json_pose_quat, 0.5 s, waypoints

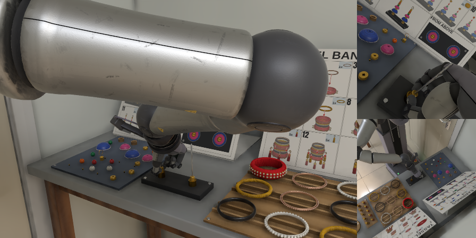R 453 -138 822, 4 32 -95, 99 -13 0, 1, tips 15 28 91, 16 47 92, 6 36 57, -8 35 50. Base. Camera -114 -461 1143, 86 42 -29, 43 -90 -3
{"arm": {"position": [0.453, -0.138, 0.822], "rotation": [0.107, -0.741, -0.651, -0.122], "gripper": 0.001, "thumb": [0.015, 0.028, 0.091], "index": [0.016, 0.047, 0.092], "middle": [0.006, 0.036, 0.057], "ring": [-0.008, 0.035, 0.050]}, "base": [0.000, 0.000, 0.000]}

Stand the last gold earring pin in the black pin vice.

{"arm": {"gripper": 0.007, "thumb": [0.015, 0.023, 0.091], "index": [0.016, 0.050, 0.092], "ring": [-0.008, 0.034, 0.051]}}
